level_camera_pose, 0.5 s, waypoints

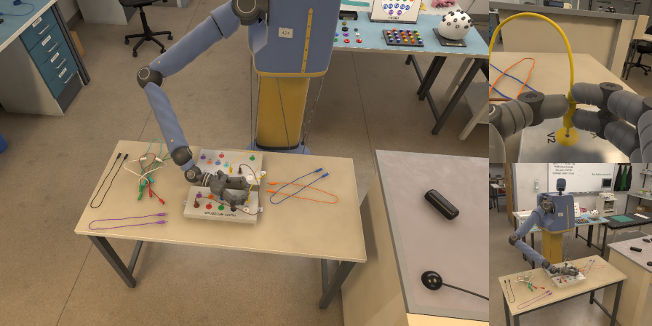R 15 1168 800, 94 14 -32, -32 -2 -95, 2, tips 0 -13 159, 15 10 160, -15 12 160. Base. Camera 1249, 0 77 64, 100 0 0
R504792450594514468468498405002t500500500i500500500m500500500 B500500500

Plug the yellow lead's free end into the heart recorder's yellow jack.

R504795450593514468467498405000t500524482i500482488m500478487
